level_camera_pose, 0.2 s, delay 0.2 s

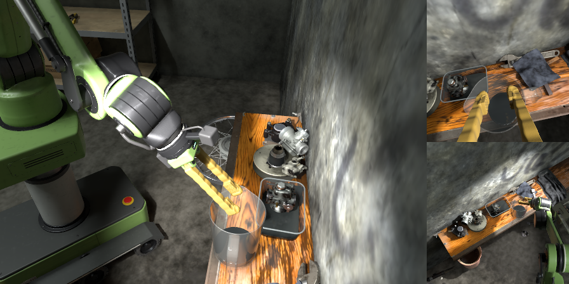R 36 498 432, 61 79 -7, -17 4 -98, 32. Camera 691, 0 63 77, 100 0 0
R509625358561579493483504402032

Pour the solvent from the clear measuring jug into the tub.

R494629343569572492484505401032
